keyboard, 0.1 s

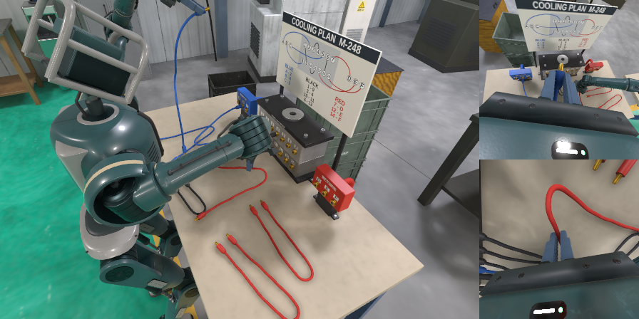R 45 727 769, -8 100 2, -40 -1 -92, 7. L -127 210 954, 81 58 10, 11 2 -99, 16. Base. Camera 808, 0 67 75, 100 -1 0

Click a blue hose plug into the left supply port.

R> d6 f13 s3 x3 L> x16
